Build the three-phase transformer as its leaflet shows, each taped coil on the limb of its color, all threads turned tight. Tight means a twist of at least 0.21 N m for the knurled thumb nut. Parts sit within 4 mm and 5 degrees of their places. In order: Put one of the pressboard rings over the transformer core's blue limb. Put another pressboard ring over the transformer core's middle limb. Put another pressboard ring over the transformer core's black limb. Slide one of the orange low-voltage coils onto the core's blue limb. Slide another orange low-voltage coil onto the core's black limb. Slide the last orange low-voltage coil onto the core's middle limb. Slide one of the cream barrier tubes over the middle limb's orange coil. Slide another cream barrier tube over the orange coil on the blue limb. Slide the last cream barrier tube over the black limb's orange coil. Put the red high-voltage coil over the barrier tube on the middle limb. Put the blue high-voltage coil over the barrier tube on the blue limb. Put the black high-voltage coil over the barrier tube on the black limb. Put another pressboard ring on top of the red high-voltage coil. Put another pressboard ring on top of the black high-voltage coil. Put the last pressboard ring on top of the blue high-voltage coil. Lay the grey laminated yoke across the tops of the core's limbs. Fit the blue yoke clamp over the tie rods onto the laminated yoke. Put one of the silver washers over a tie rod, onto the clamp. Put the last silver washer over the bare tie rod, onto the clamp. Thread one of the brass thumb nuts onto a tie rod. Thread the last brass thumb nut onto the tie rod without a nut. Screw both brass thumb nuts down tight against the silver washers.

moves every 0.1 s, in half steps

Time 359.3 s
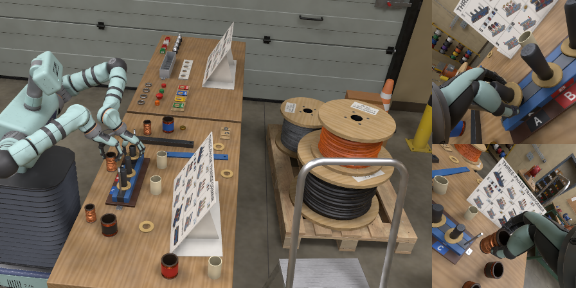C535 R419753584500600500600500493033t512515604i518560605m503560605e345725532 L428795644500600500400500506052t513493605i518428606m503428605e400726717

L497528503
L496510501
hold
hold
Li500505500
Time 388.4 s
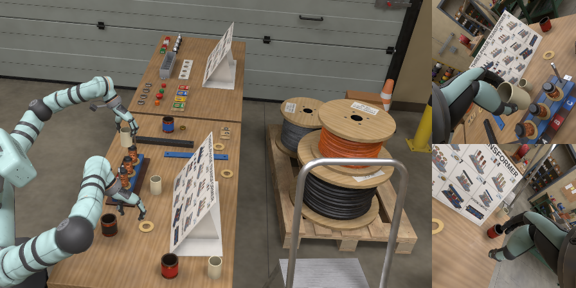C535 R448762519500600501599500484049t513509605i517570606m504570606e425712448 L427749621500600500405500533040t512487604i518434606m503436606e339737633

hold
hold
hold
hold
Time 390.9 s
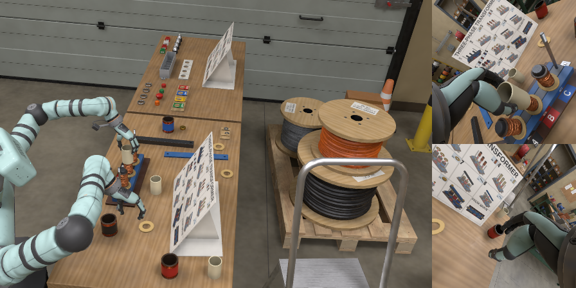C535 R448762520500600500599500484049t513509605i517570606m504570606e425712449 L427774623500600500405500533040t513487604i518434606m503436606e333745636

L497552499
L497552499
L499540496
L499526496t499492499i500503499m500505498
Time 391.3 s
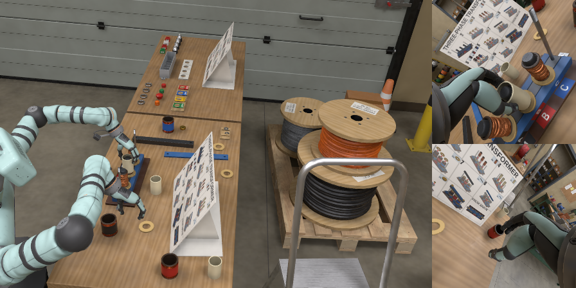C535 R448762520500600500599500484049t513509605i517570606m504570606e425712449 L426786624500600500405500533040t514487604i518434606m504436605e332748637

L499512496
Lm500505499
hold
Lt500490499i499504500
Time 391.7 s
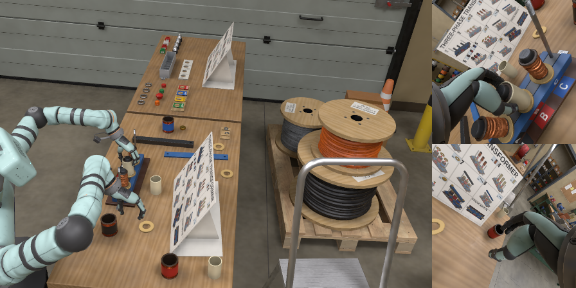C535 R448762520500600500599500484049t513509605i517570606m504570606e425712449 L426788623500600500405500533040t513487604i518434605m504436605e332749637

R503498497t500497500i500503500m500503500 Lt500492499m500504499
R521506493500496500500t500491500i500509500m500509500 Lt500497500i500501500m500501500
R544516486500494500500t500490500i500510500m500509500 L499492498t500501500i501500500m500499500
R565524481500492500500 L499476498t500501500i501499500m500499500
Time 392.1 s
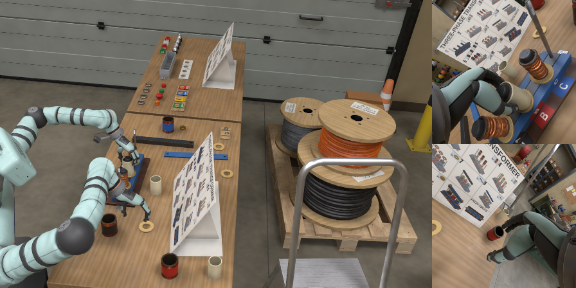C535 R453764519500600500599500486064t513502605i518578606m504577606e426714447 L426788624500600500405500533042t513488604i518433605m503435605e332749637

R581530477500488500500i500502499 L499460496t500502500i500498500m500498500
R589534475502486499500 L497458497t500502500i500497500m500498500
R595536475502486499500 L497462499t500505500i500494500m500494500
R597538474501486497500 L499476498t500505500m500493500
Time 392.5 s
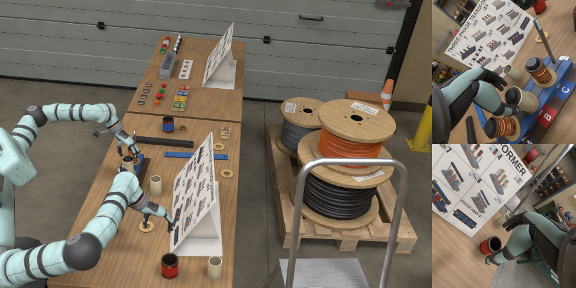C535 R470770515499600500600501495069t513498605i518580605m504579606e431722442 L426781624500600500405500533046t513490604i518430605m503433605e332747637

R595538475501486497500m500501500 Lm500495500
R596536476501486497500
R596536476501486497500
R596536476501486497500
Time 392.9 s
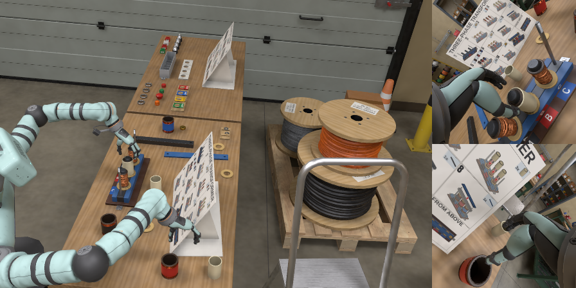C535 R494780510499600500600501507070t513498605i518580605m504580606e435732442 L427779624500600500405500533056t513495604i518426605m503427605e333746637

R595536475501486497500
R587532477501488497500
R576528481501490497500
R556520484501490497500
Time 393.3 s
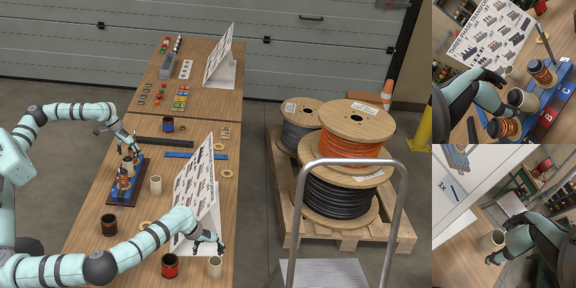C535 R514788506499600500599501516070t513498605i518580605m504580606e439741447 L427779623500600500405500533056t513495604i518426605m503427605e333746637

R538514488
R519506493501498497500
hold
hold
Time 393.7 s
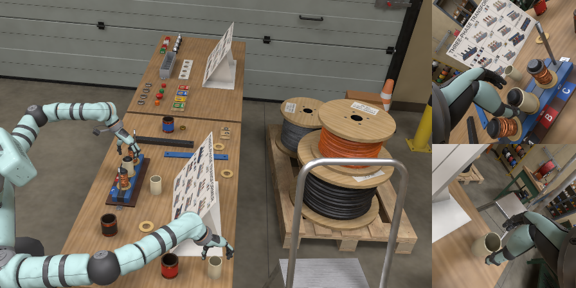C535 R520791504500600500598500519070t513498605i518580605m504580606e440745450 L427779623500600500405500533056t513495604i518426605m503427605e333746637

hold
hold
R497520499t500505500i500493501m500495500 L497474499
R497540499t500510500i500488501m500489500 L497450499e515486495
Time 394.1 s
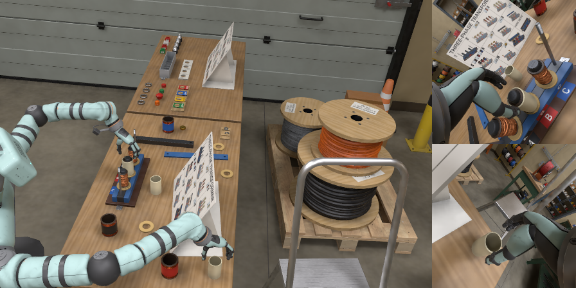C535 R520793505500600500598500519067t513499605i518578605m504579606e440746450 L426777624500600500405500533056t513495604i518426605m503427605e333746637

R497540497t500511500i500488500m500489500 L499434496e519480493
R497532497t500510500i500491500m500488500 L499430496e521480493
R497516497500500500500t500510500i500491500m500489500 L499440498
Rt500509500i500495500m500494500 L497456499
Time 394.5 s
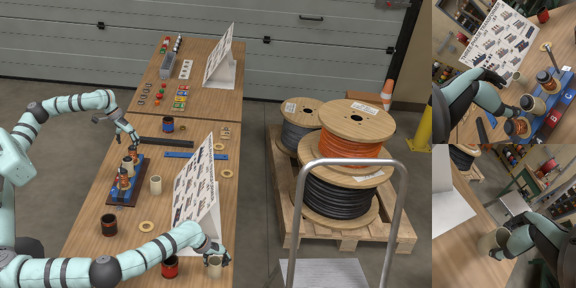C535 R520800505500600500598500519043t513510605i518566606m504566606e441749449 L427765623500600500405500533056t513495604i518426605m503427605e335741635

Rt500499499i500498499m500500499 L497476499
Rt500504499i500496499m500499499
R499496498t501509499i500493499m500497499
R497488499t501511499i500493499
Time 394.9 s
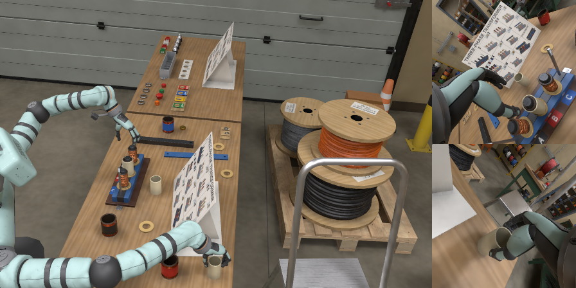C535 R520800504500600500598500519041t513510604i518564605m504564605e441749450 L427761624500600500405500533056t513495604i518426605m503427605e336741635

R491468499t501512499i500492499m500496499
R481450500500504500500i499491499
R462444507500512500500
R441444513500518500500
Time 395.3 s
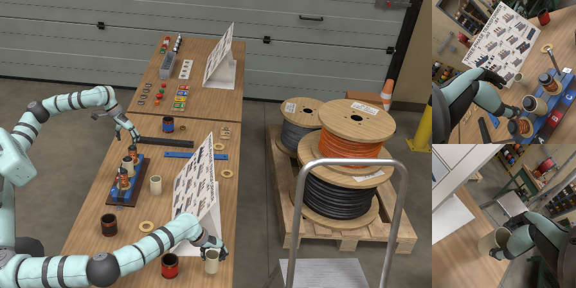C535 R517793505500600500599500517040t513511605i518564606m503563605e440743448 L427761624500600500405500533056t513495604i518426605m503427605e336741635

R423446515500524500500
R411450517500528500500
R406452521499530503500
R404452522499530503500
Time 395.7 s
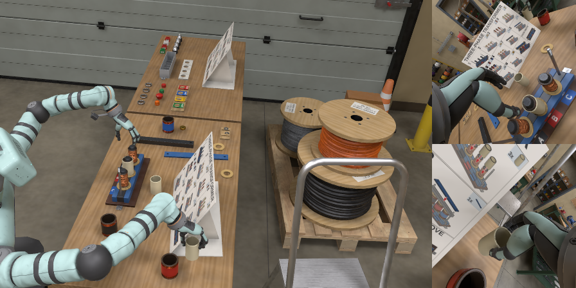C535 R497781509501600500600499495040t513511605i517564606m503563605e436731445 L426761624500600500405500533056t513495604i518426605m503427605e336741635

R404454522499530503500
R402456522501532502500
R402458522501532502500
R403456520499530503500
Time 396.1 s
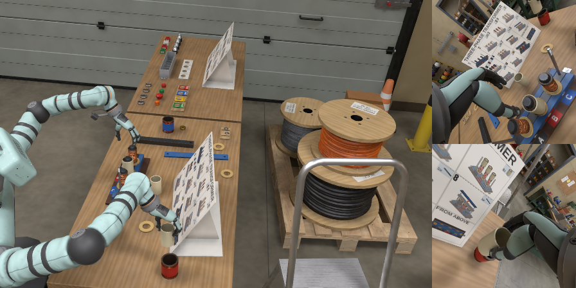C535 R479773514501600501597499474040t513511605i517564606m503563605e431721448 L427761624500600500405500533056t513495604i518426605m503427605e336741635

R401456520499530503500
R402456522499532503500
R404456522499532503500
R403456520499530503500
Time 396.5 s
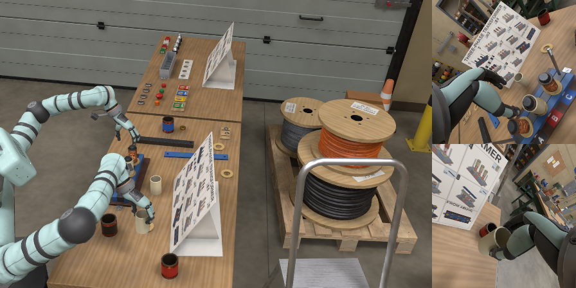C535 R455762519501600501586500450040t513511605i517564606m503563605e424710456 L426761624500600500405500533056t513495604i518426605m503427605e336741635

R401458520499530503500e468468547
R403458520499530503500e467470550
R411462519499528503500
R423466517500524500500
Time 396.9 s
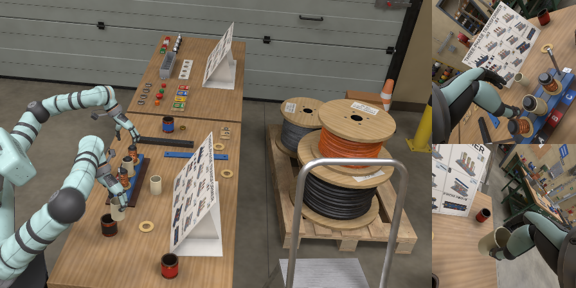C535 R437755523501600500575500434040t513511605i517564606m503563605e416702465 L427761624500600500405500533056t513495604i518426605m503427605e336741635

R440472511500520500500 L499496496
R458480507499514503500
R478490504
R493494498501502502500
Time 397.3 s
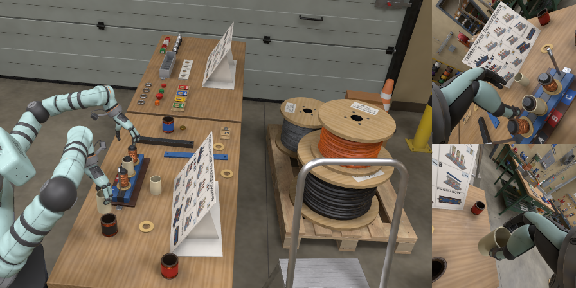C535 R425750526501600500566499425040t513511605i517564606m503563605e411699470 L426761624500600500405500533056t513495604i518426605m503427605e336741635

hold
hold
R497498499 B500501500
B502509500
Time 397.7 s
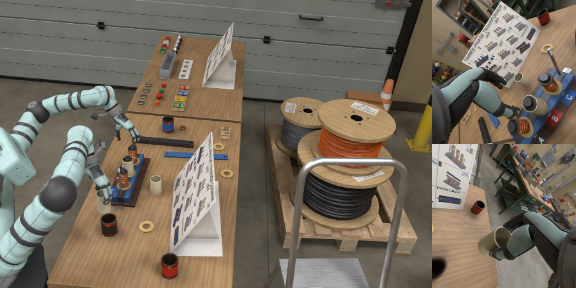C535 R425750526500600500566500424040t513511605i517564606m503563605e410699470 L427761624500600500405500533056t513495604i518426605m503427605e336741635

B504522500
B506536500
B509547500
B510552500
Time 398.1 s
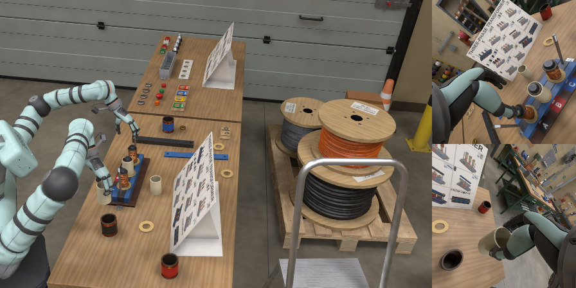C535 R423750537500600501566501425040t513511605i517564606m503563605e408699485 L425761634500600501405500533056t513495604i518426605m503427605e333741650

B509551501
B508544501
B506533500
B503517500
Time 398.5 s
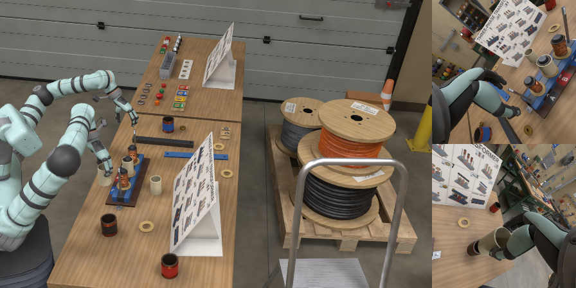C535 R418750560500600499566500425040t513511605i517564606m503563605e404699504 L420762658500600500405501532056t513495604i518426605m503427605e330740669

B503508500
B508513500
B515525500
B522536500
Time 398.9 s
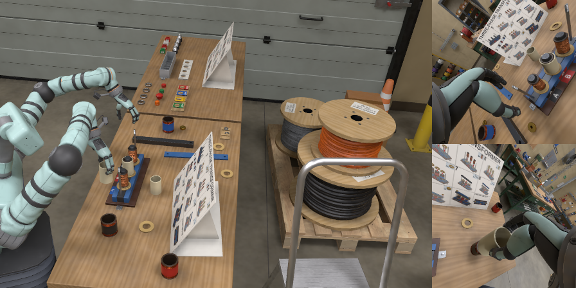C535 R419749565500600501566501425040t513511605i517564606m503563605e405699512 L421759663500600501405500533056t513495604i518426605m503427605e331741677

B527544501
B529548501
B528546500
Rt500512499m501497500 B524540500
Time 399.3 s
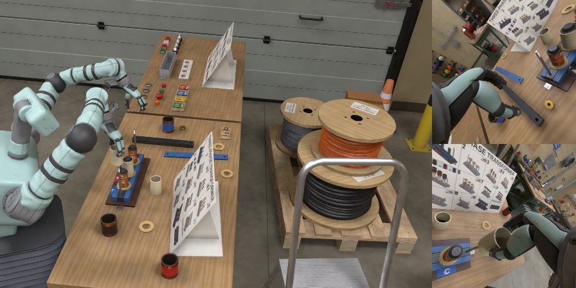C535 R424750593500600499566500425040t513511605i517564606m503563605e410699536 L425762691500600500405500532056t513495604i518426605m503427605e334741701

B519532500
B512520500
B505508500
hold
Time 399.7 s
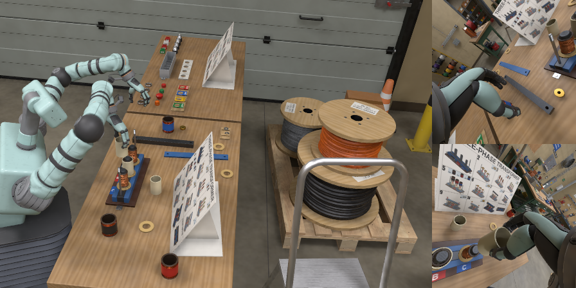C535 R425750604500600500566500425040t512511605i518564606m504563606e412699546 L427762701500600500405500532056t513495604i518426605m503427605e336740711

hold
hold
hold
hold
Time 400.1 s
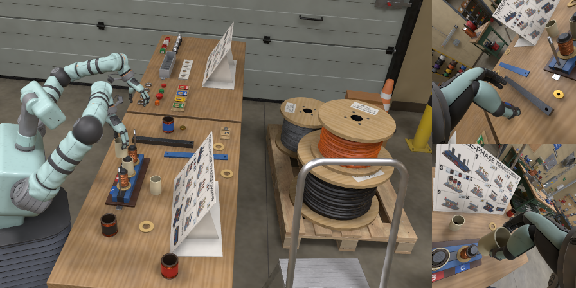C535 R425750602500600500566500425040t512511605i518564606m504563606e411699547 L427761700500600500405500532056t513495604i518426605m503427605e336741711

R499498498
hold
hold
hold
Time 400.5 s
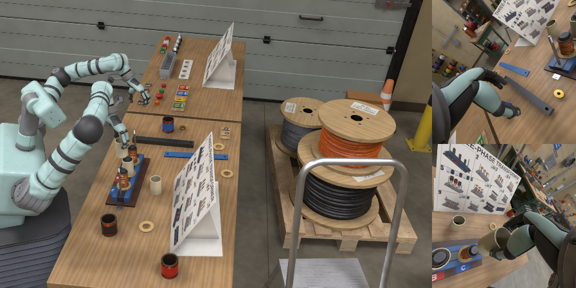C535 R425750602500600500566500425040t512511605i518564606m504563606e412699547 L427761700500600500405500532056t513495604i518426605m503427605e336741711

R499518498
R499538498
R499550496
R498556494
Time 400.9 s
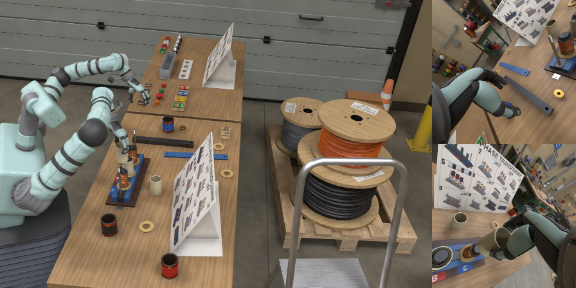C535 R425756603500600500566500425040t512511605i518564606m504563606e416703547 L427761700500600500405500532056t513495604i518426605m503427605e336741711

R499546496
R499532496
R499514496t502512498m500496499
R497502497
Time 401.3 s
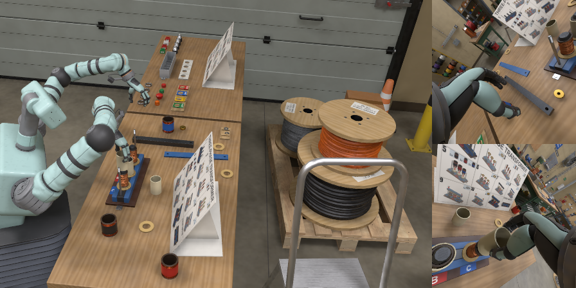C535 R426766602500600500566500425040t512511605i518564606m504563606e420707548 L427761700500600500405500532056t513495604i518426605m503427605e336741711

hold
hold
R501506497
R501514497
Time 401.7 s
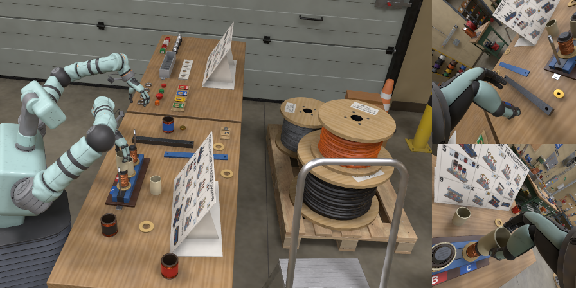C535 R426766602500600500566500425040t513511604i518564606m504563606e420708549 L427761700500600500405500532056t513495604i518426605m503427605e336741711

R499516496
R497514497
R497516497
R499520496
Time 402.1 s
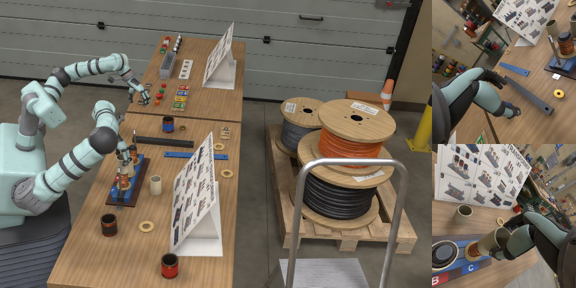C535 R425771602500600500566500425040t513511604i518564606m504563606e422710549 L427761700500600500405500532056t513495604i518426605m503427605e336741711

R499534498
R499548498e526540512
R499554496e527544511
R499554496e522540513
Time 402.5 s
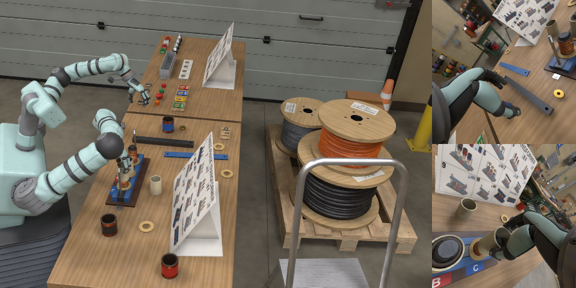C535 R425779602500600500566500425040t513511604i518564606m504563605e427718551 L427761700500600500405500532056t513495604i518426605m503427605e336741711

R499542496e519536510
R499528496
R499512498
hold
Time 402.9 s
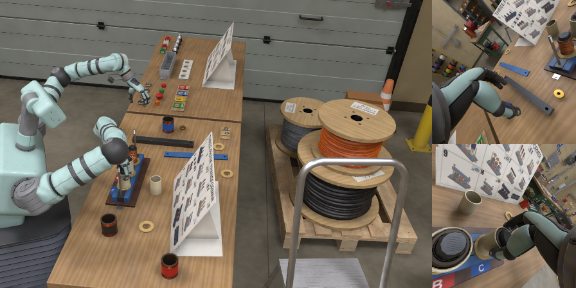C535 R426788602500600500566500425040t513511604i517564606m504563605e430723553 L427761700500600500405500532056t513495604i518426605m503427605e336740711

hold
Rt500509500i500494499m500498500 L505498477t499502500i500498500m500498500
R499492498t500503500i500498500m500499500 L513500453t499507500i500494500m500493500
R501474496t500499500i500501500m500501500 L519500434
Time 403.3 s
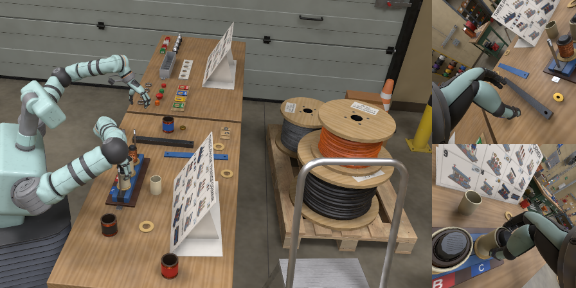C535 R426788602500600500566500425041t513510605i518564606m504563606e429723553 L428762695500600500405500532061t513497605i518424605m503424605e338740711

R502454493t500499500i500501500m500501500 L522500420
R505438485t500499500i500502500m500502500 L525500410
R511432473t500498500i500503500m500503500 L528502405
R525436451t500496500i500507500m500507500 L528502405
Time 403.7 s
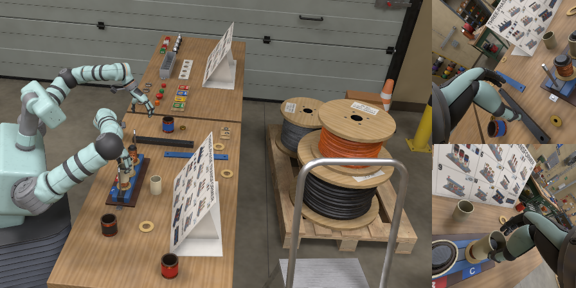C535 R427778600500600500566500425047t513506605i518566606m504565606e426714547 L434762679500600500405500532069t512502604i518421605m503420605e347740709

R535444432t500494500i500511500m500512500 L528502405
R542456421t500488500i500515500m500516500 L529502403
R544470416t500488499m500515499 L527506403
R545492412t500494499i500508499m500509499e501508415 L527516408
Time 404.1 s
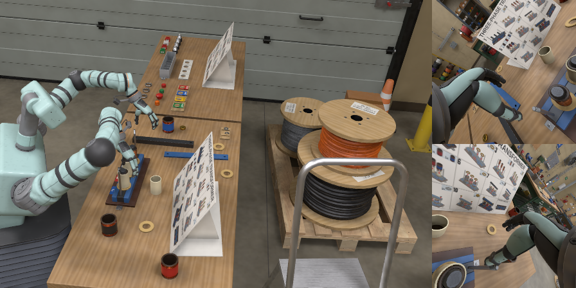C535 R435767586500600501566501425072t513496605i518581606m504580606e423708528 L441764658500600500405500532069t512502604i518421605m503420605e360739703

R547510411 L525524410e557502465
R547520411 L525536415e555506463
R545524412 L524542417e554512462
R545526412 L522544420
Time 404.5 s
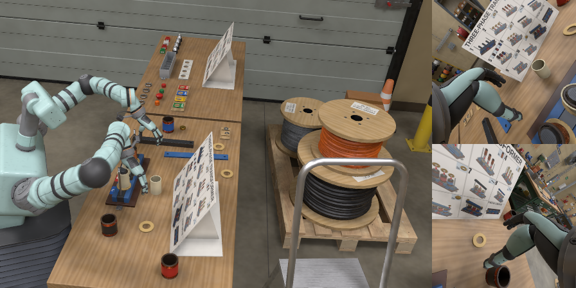C535 R447771564499600501566501425081t513492604i518586605m504586605e423713509 L448772637500600501405500532069t512502604i518420605m503420605e372739695

R545526412 L522546420
R546526414 L523548422
R546526414 L521546422
R546526414 L520542431
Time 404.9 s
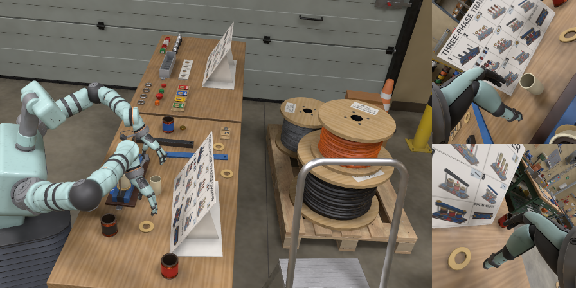C535 R458777544499600501566501425081t513492604i518586605m504586605e419720492 L453784619500600501405499532069t512502604i518420605m503420605e384744684

R544526416 L515534441
R544526416 L510526456
R546524414 L508516469
R546524414 L503508484
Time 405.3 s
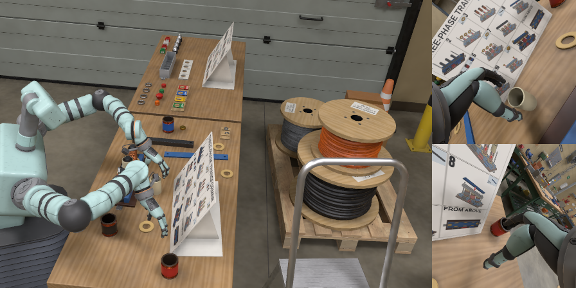C535 R469783525499600501566501425081t513492604i518586605m504586605e414728480 L457790608500600500405500532069t512502604i518420605m503420605e390747676

R544524416
R539522425
R534518435
R527512450
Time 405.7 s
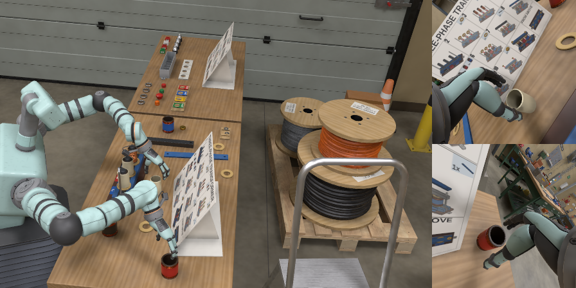C535 R478789508499600500566501425081t513492604i518586605m504586605e409734473 L457791607500600500405500532069t512502604i518420605m503420605e390747675

R520508465
R508502482
hold
hold
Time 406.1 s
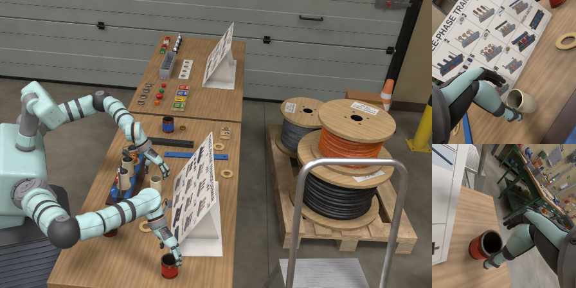C535 R481791503499600500566501425081t513492604i518586605m504586605e409735472 L457791607500600500405500532069t512502604i518420605m503420605e390747675

hold
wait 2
R498496505 L498496505
L496496506
R497494503
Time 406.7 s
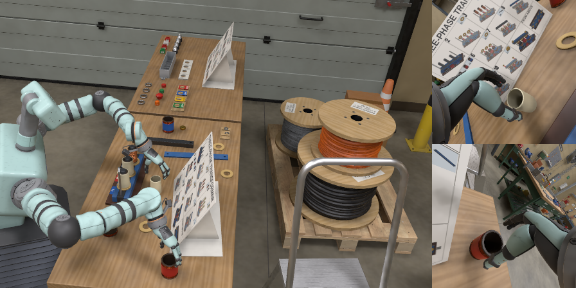C535 R481791504500600500566500425081t513492604i518586605m504586605e409735473 L457791608500600500405500532069t512502604i518420605m503420605e390747676

hold
hold
R498496501500494500500 L498520501t501498500i500502500m500502500
R499496503500488500500 L498540501t501493500i500508500m500507500
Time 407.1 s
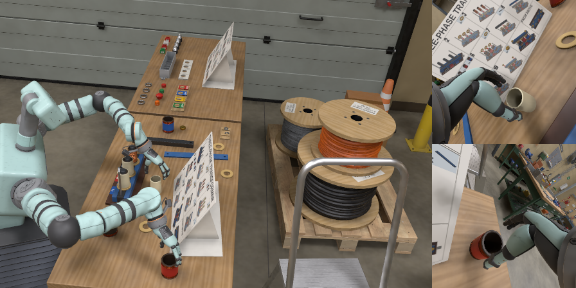C535 R481791504500600500567500426081t513492604i518586605m504586605e409735472 L457793608500600500405500532068t512501604i518421605m503420605e390749676

R496496501500482500500 L496540501t500488500i500512500m500512500
R496496499500478500500 L496532501t500488500i500512500m500512500
R496496499500478500500 L496516499t500489500i500512500m500512500
R496496499500482500500 Lt500490500i500505500m500505500
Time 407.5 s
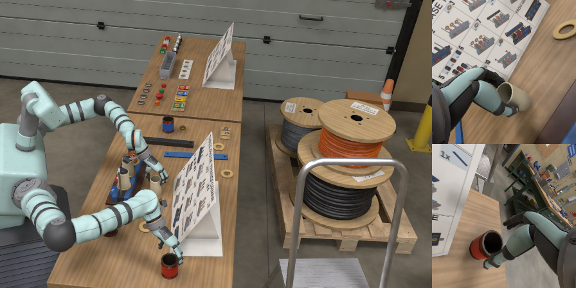C535 R481791504500600500578500437081t513492604i518586605m504586605e406737470 L457800608500600500405500532042t513489605i518434605m503434605e391753676

R496496501500486500500 Lt500502500i500499500m500502500
R496496501500488500500 L499498503t500497499i499503499
L499496503t501493499i499506499m500503499
L496490501t501489499i499508499
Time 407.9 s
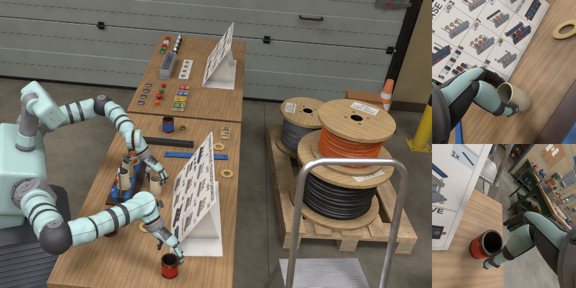C535 R481791504499600500583500444081t513492604i518586605m504586605e404737468 L457800608500600500405500532041t513489604i518435605m503435605e391753676

L496476501m500503499
L498462501t501488499i500508499m500504499
L498462501
L496468501
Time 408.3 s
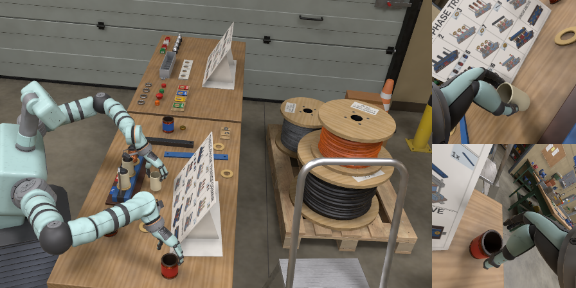C535 R481791504499600500583500444081t513492604i518586605m504586605e404737468 L457795608500600500405500532040t513489605i518436605m503436605e390749676

L496480501
hold
hold
hold
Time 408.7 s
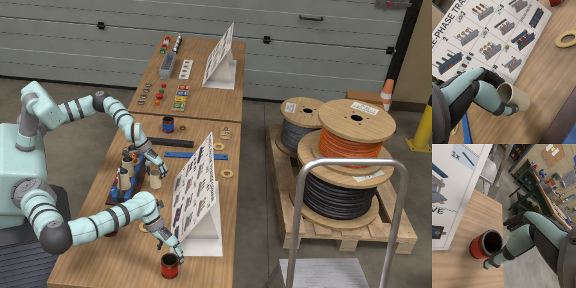C535 R481791504499600500583500444081t513492604i518586605m504586605e404737468 L457792608500600500405500532040t513488605i518436605m503436605e390748676

R498510501
R496524501
R496528501
R498530501
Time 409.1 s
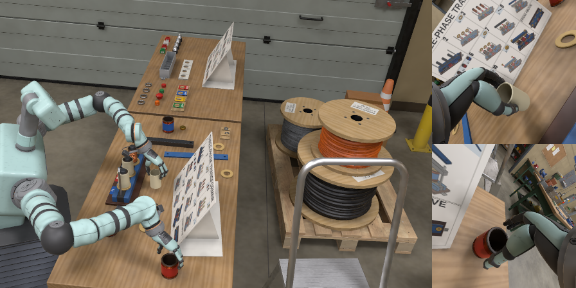C535 R481796504499600500583500444081t513492604i518586605m504586605e405738469 L457792608500600500405500532040t513488605i518436605m503436605e390748676

R498524501
R496516499
R496506501
hold
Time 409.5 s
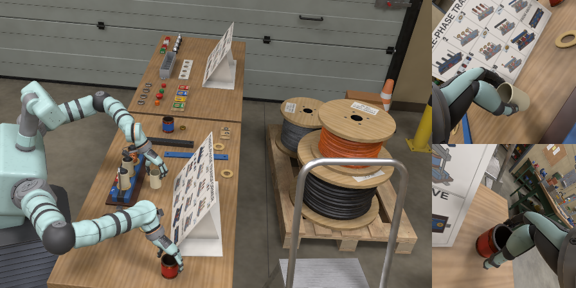C535 R481800504499600500583500444081t513492604i518586605m504586605e406738469 L457792608500600500405500532040t513488605i518436605m503436605e390748676

hold
Rt500505501i500496500m500497500 Lt500489498
Rt500511501i500491500m500491500
Rt500514500i500488500m500487500
Rt500511500i500488500m500488500
Rt500510500i500490500m500489500
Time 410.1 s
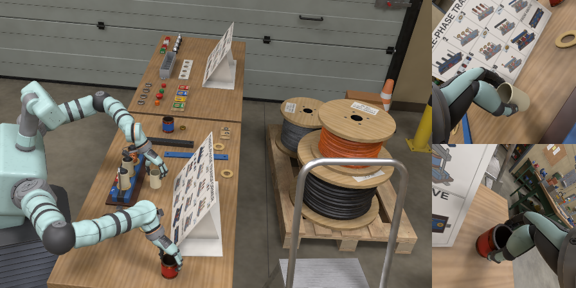C535 R481800504499600500583500444058t513504605i518575605m504575605e406738469 L457792608500600500405500532040t512488604i518436605m503436605e390748676

Rt500503500i500499500m500501500
Rt500509500i500496500m500501500
Rt500516499i500492500m500498500
Ri499491500m500496500
